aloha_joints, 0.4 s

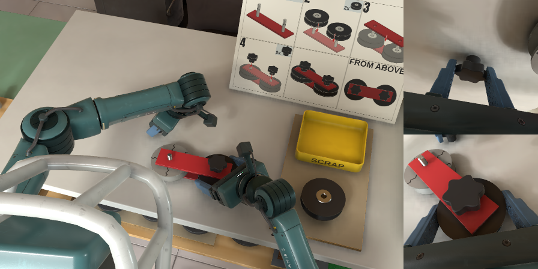R joints 24 21 -28 114 -132 68 -14, 491 -31 20, 47 68 -57, 82 -57 0, 89. L joints 86 9 -95 59 -116 104 -52, 586 147 21, 11 52 -85, -98 19 -1, 43. Torso joints 260. Camera -56 -189 922, 57 20 -80, 28 -96 -3
[1.502, 0.152, -1.653, 1.033, -2.021, 1.808, -0.903, 0.39, 0.413, 0.369, -0.486, 1.987, -2.306, 1.187, -0.240, 0.81, 0.260]

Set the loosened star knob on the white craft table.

[1.501, 0.154, -1.653, 1.035, -2.022, 1.804, -0.902, 0.54, 0.413, 0.369, -0.486, 1.987, -2.306, 1.187, -0.240, 0.97, 0.260]
